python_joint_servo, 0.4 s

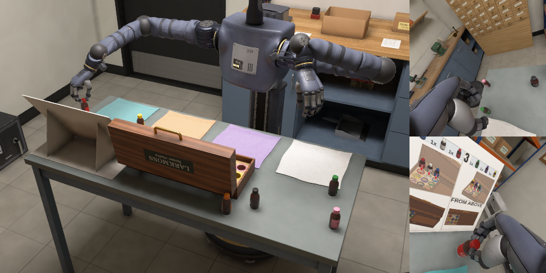R joints 82 83 -86 89 -113 55 -142, 540 -572 953, 1 0 -100, 91 -42 1, 13, tips 15 31 124, 24 60 126, 7 60 125, -10 42 56, -22 42 51. L joints 137 83 -104 138 80 -115 94, 361 378 1122, 0 0 -100, -65 -76 0, 36, tips 15 -22 125, 21 -73 125, 4 -73 125, -13 -73 122, -28 -74 110. Torso joints 675. Base. Camera 1613 860 1885, -67 -49 -56, -58 82 -1
right.servo_j([1.438, 1.455, -1.507, 1.552, -1.972, 0.957, -2.472])
right.gripper.move(0.013)
right.move_thumb(0.015, 0.031, 0.124)
right.move_index(0.024, 0.060, 0.126)
right.move_middle(0.007, 0.060, 0.125)
right.move_ring(-0.010, 0.042, 0.056)
right.move_little(-0.022, 0.042, 0.051)
left.servo_j([2.394, 1.447, -1.815, 2.408, 1.398, -2.001, 1.642])
left.gripper.move(0.036)
left.move_thumb(0.015, -0.022, 0.125)
left.move_index(0.021, -0.073, 0.125)
left.move_middle(0.004, -0.073, 0.125)
left.move_ring(-0.013, -0.073, 0.122)
left.move_little(-0.028, -0.074, 0.110)
torso.move(0.675)
base.move(0.000, 0.000, 0.000)

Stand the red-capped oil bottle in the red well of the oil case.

right.servo_j([1.479, 1.465, -1.443, 1.747, -1.991, 1.104, -2.396])
right.gripper.move(0.000)
right.move_thumb(0.017, 0.048, 0.119)
right.move_index(0.022, 0.050, 0.123)
right.move_middle(0.006, 0.052, 0.122)
right.move_ring(-0.011, 0.042, 0.056)
left.move_thumb(0.015, -0.021, 0.125)
left.move_little(-0.028, -0.075, 0.110)
